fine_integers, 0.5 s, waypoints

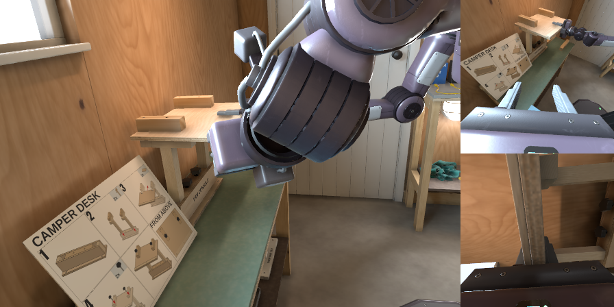R 745 -191 319, 100 -10 0, 0 -1 -100, 19. L 577 428 438, 35 -77 -53, -91 -42 0, 60. Base. Camera 511 827 609, 19 -91 -37, -98 -17 -9
74538,-19062,31944,-11637,12739,-12886,1929,57670,42774,43814,19957,-12730,11004,6010,0,0,0

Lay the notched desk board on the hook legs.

74444,-19107,32350,-11621,12651,-12981,4629,57571,42822,43866,19952,-12733,11017,6010,-19,-2,-2
